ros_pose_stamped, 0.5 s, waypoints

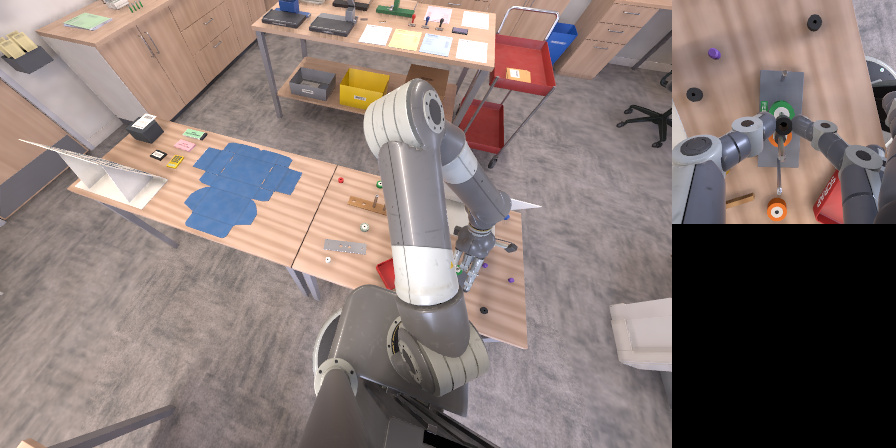R 401 -185 958, -15 -31 -94, -93 35 3, 13, tips 0 -20 175, 30 100 174, 0 16 178, -30 99 174. Base. Camera 2 177 1722, 45 15 -88, 31 -95 0
pose: {position: {x: 0.4010, y: -0.1846, z: 0.9575}, orientation: {x: 0.562, y: -0.809, z: 0.087, w: 0.150}}
gripper: {position: 0.0126}
thumb: {thumb_x: 0.0000, thumb_y: -0.0195, thumb_z: 0.1754}
index: {index_x: 0.0303, index_y: 0.1004, index_z: 0.1738}
middle: {middle_x: 0.0000, middle_y: 0.0164, middle_z: 0.1776}
ring: {ring_x: -0.0303, ring_y: 0.0991, ring_z: 0.1739}
base: {forward: 0.0000, left: 0.0000, turn_left: 0.000}

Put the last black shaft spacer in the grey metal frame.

pose: {position: {x: 0.4007, y: -0.1844, z: 0.9171}, orientation: {x: 0.562, y: -0.809, z: 0.087, w: 0.149}}
gripper: {position: 0.0000}
thumb: {thumb_x: 0.0000, thumb_y: -0.0153, thumb_z: 0.1741}
index: {index_x: 0.0303, index_y: 0.1000, index_z: 0.1741}
middle: {middle_x: 0.0000, middle_y: 0.0099, middle_z: 0.1754}
ring: {ring_x: -0.0303, ring_y: 0.0997, ring_z: 0.1734}
base: {forward: 0.0001, left: 0.0000, turn_left: -0.001}
